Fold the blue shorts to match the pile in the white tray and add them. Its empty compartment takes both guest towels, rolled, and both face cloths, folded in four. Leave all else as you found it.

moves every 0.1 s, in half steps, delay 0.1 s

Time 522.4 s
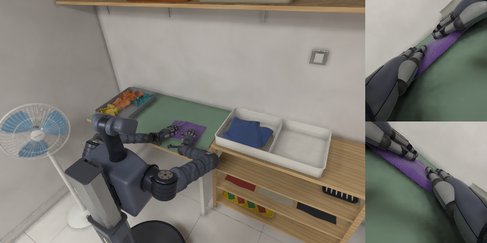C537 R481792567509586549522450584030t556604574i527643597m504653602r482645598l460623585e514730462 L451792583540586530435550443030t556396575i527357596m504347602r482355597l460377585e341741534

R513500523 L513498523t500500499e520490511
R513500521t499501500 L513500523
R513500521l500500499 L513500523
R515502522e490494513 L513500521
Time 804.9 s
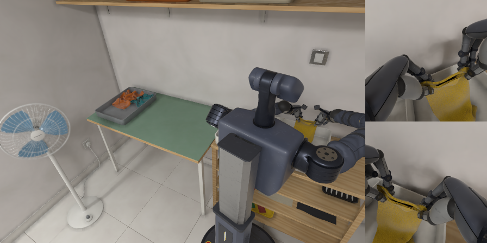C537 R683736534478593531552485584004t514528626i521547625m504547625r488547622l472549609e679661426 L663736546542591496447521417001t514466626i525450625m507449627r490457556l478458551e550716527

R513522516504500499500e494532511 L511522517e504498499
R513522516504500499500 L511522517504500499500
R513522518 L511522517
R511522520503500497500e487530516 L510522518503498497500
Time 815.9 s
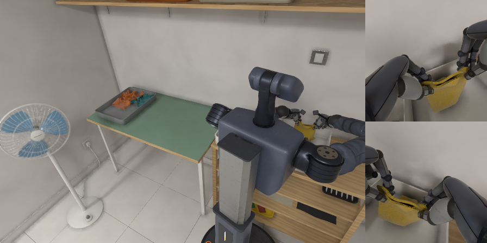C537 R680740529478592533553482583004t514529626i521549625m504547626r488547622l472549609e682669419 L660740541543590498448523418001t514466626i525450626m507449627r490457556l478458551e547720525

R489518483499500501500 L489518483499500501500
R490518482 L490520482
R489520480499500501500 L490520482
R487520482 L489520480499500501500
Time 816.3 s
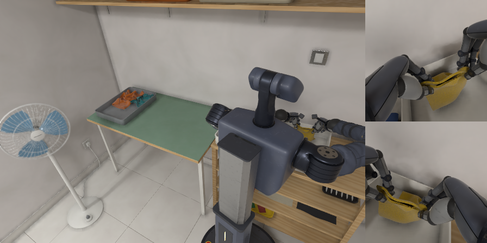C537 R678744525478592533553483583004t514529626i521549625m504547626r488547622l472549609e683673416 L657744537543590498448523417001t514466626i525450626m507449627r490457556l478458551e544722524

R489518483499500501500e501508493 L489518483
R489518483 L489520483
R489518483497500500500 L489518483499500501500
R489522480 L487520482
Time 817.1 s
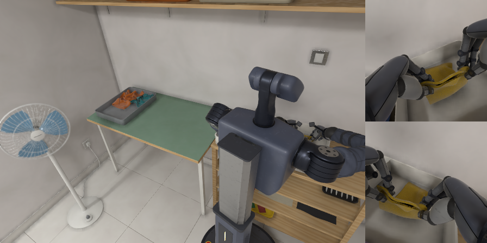C537 R673753517477592531553485583004t514529626i521549625m504547626r488547622l472549609e684680409 L652753529541591496447520417001t514466626i525450626m507449627r490457556l478458551e539727519

hold
R499502499
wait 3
R500498500
Re501496501 L500498500e501502504
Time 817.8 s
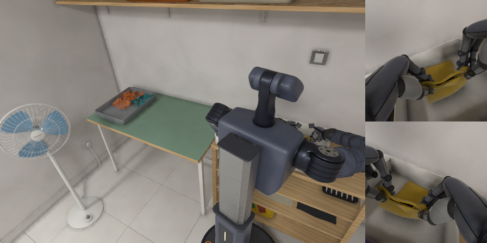C537 R672754517477592531553485583004t514529626i521549625m504547626r488547622l472549609e683681409 L652754529541591496447520417001t514466626i525450626m507449627r490457556l478458551e539727519

R500498500e503498500 Le501508507
Re504504499 Le503514508
Re504506496 Le504518507
Re506506497 Le506522509
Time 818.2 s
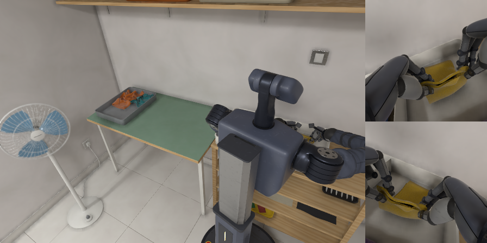C537 R672754517477592531553485583004t514529626i521549625m504547626r488547622l472549609e684682409 L652754529541591496447520417001t514466626i525450626m507449627r490457556l478458551e539730520

Re506506497 Le507526510
Re506508494 Le508528511
Re504510496 Le508528511
Re504510496 Le510528510
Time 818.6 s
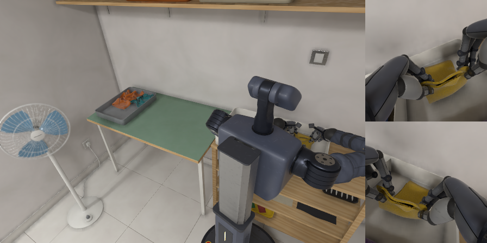C537 R673754517477592531553485583004t514529626i521549625m504547626r488547622l472549609e685683408 L652754529541591496447520417001t514466626i525450626m507449627r490457556l478458551e540734522

Re504508496 Le510528510
Re503508497 Le510524510
Re501508496 Le508522509
R500500500e500508497 L500500500e508518506
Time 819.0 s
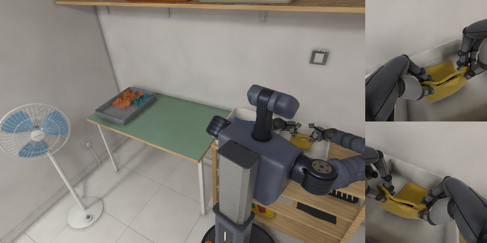C537 R672754517477592531553485583004t514529626i521549625m504547626r488547622l472549609e686686407 L652753529541591496447520417001t514466626i525450626m507449627r490457556l478458551e542740524

Re501506499 Le506514503
L500502500
hold
hold
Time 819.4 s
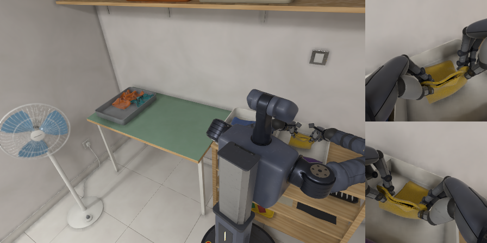C537 R673754517477592531553485583004t514529626i521549625m504547626r488547622l472549609e686687407 L652754529541591496447520417001t514466626i525450626m507449627r490457556l478458551e544743525

L499500499
hold
L500500500
hold
R503498503 L503498503
R504496507 L504496507499500499500
R506496509 L507496510
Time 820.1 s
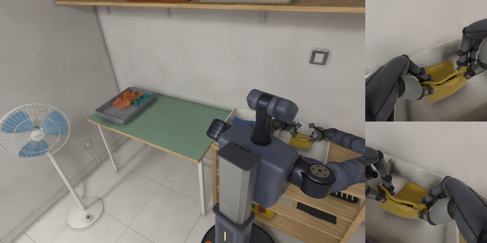C537 R673753517477592531553485583004t514529626i521549625m504547626r488547622l472549609e686686407 L652753529541591496447520417001t514466626i525450626m507449627r490457556l478458551e544743525

R506496509 L506496511
R506496509 L506496509499500501500
R506496509 L506496509
R506496509497500500500 L506496509
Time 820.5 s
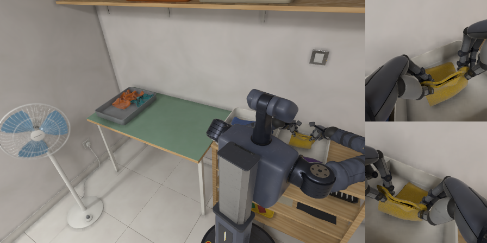C537 R674753519477592531553486583004t514529626i521549625m504547626r488547622l472549609e686686409 L653753531542591495447519417001t514466626i525450626m507449627r490457556l478458551e545742525

R507496510 L507496510
R506498509 L507498510499500499500
R506500509500502500500 L506498509
R506498509 L506498509
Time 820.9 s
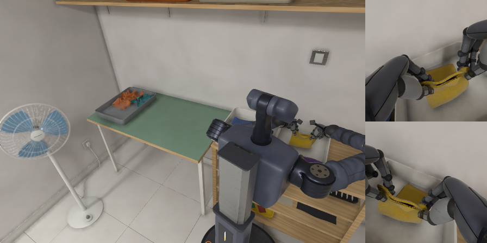C537 R675752521477593530553487584004t514529626i521549625m504547626r488547622l472549609e685684411 L655752533542591494447519417001t514466626i525450626m507449627r490457556l478458551e546741526

R506496509 L507498510500502500500
R506498509 L507498510
R507500510 L506498509
R506500509 L506500509497500500500
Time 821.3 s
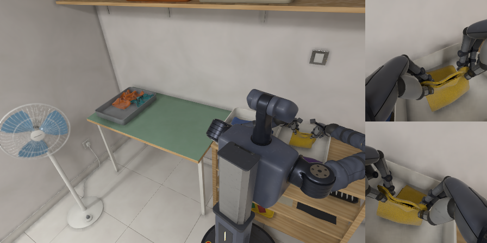C537 R677752523477593530554486583004t514529626i521549625m504547626r488547622l472549609e684684413 L657752535542591494447519418001t514466626i525450626m507449627r490457556l478458551e547740526

R506498509497502500500 L507500510
R507498507 L507498510
R506500509 L506500509
R506502509 L506502509500502500500
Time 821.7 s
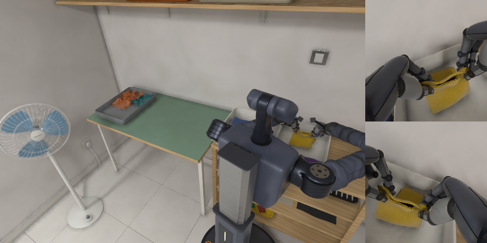C537 R678752525477593529555488583004t514529626i521549625m504547626r488547622l472549609e684684415 L658751537542591493447518417001t514466626i525450626m507449627r490457556l478458551e548739527

R506502509 L506502509
R506500509 L506500511499502501500
R507500507497502500500 L506500511
R508502509e494494514 L507502510
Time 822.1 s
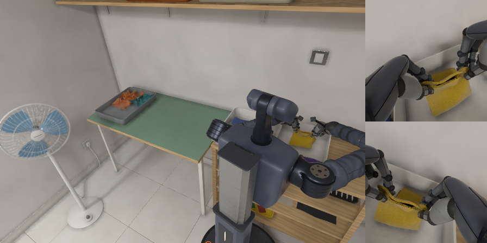C537 R679752527477593529555488583004t514529626i521549625m504547626r488547622l472549609e683684417 L659752539541591492445517418001t514466626i525450626m507449627r490457556l478458551e549739527

R506502509e494492514 L506504509499500499500
R506502509 L506504509
R506502509500502500500 L506502509499502501500
R507504507 L507502507499502501500
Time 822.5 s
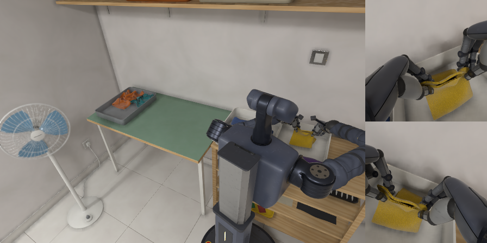C537 R681752529478593528555489582004t514529626i521549625m504547626r488547622l472549609e682683420 L661753541541591490445516418001t514466626i525450626m507449627r490457556l478458551e550738527

R507502507497502500500 L507502510
R506502509 L507502510
R506502509 L506502509e501492507
R506504506 L506502509499502499500e501494507
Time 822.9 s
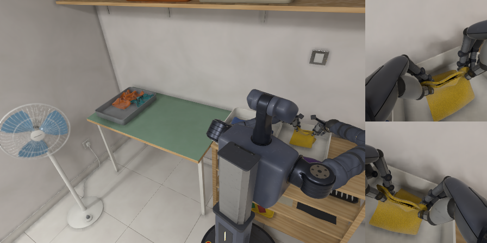C537 R682753530478594527556490582004t514529626i521549625m504547626r488547622l472549609e681683421 L662753543541591490444516418001t514466626i525450626m507449627r490457556l478458551e551737527

R507504507 L506504509
R506504509499502501500 L506504509
R506502509 L506504509499500501500
R504502507 L506504509
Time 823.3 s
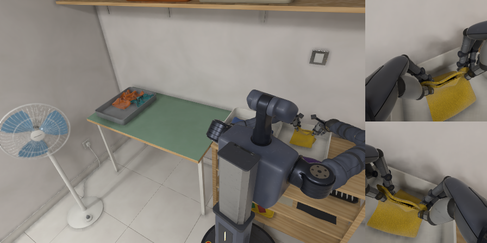C537 R684754532478594527557490582004t514529626i521549625m504547626r488547622l472549609e680684423 L664754545541590489444515419001t514466626i525450626m507449627r490457556l478458551e551736528

R506504506 L506504509497502500500
R507504507497502500500 L507504507
R506504509 L506504509
R504506507 L506504509500502500500
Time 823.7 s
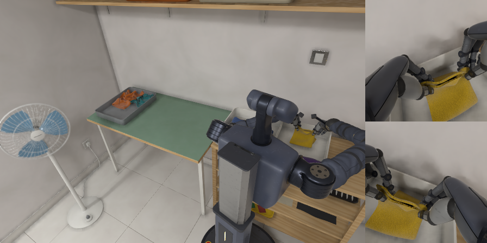C537 R685755533478594526558491581004t514529626i521549625m504547626r488547622l472549609e679685425 L665755547541590487443514419001t514466626i525450626m507449627r490457556l478458551e553736528

R504506507 L506506509
R506506506500502500500 L506506506
R506506506 L506506506
R506506506497502500500 L504508507497500500500
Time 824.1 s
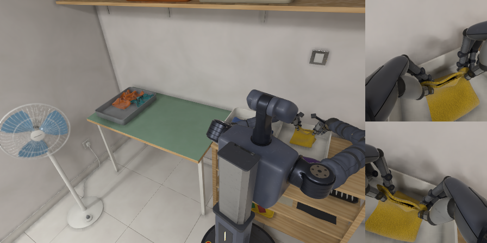C537 R686756535478594526558492581004t514529626i521549625m504547626r488547622l472549609e678687427 L666756548540590486442514420001t514466626i525450626m507449627r490457556l478458551e554735528

R504506507 L504508507497502500500
R504506507 L506506509
R506508506 L507506507
R506508506 L506506506499500501500
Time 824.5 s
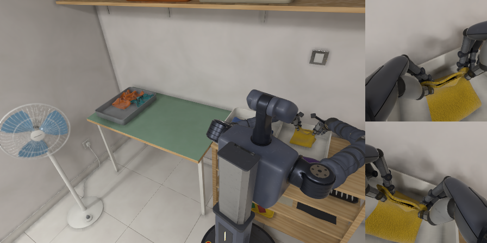C537 R687758537478594525559493580004t514529626i521549625m504547626r488547622l472549609e677688429 L667758550540590485441513420001t514466626i525450626m507449627r490457556l478458551e555735528

R506508506499502501500 L506508506499502501500
R504506507 L504508507
R504506504499502499500e494500514 L504508507
R504508504e494502511 L506506506499500499500
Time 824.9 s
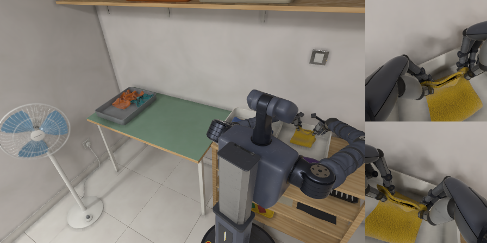C537 R688760538478594524560493580004t514529626i521549625m504547626r488547622l472549609e676690431 L669760552540590484441512420001t514466626i525450626m507449627r490457556l478458551e556734528

R504508504e494504508 L504508504
R504510504499500501500 L503508506499502501500
R506508506 L504508507
R506508506499502501500 L504510507
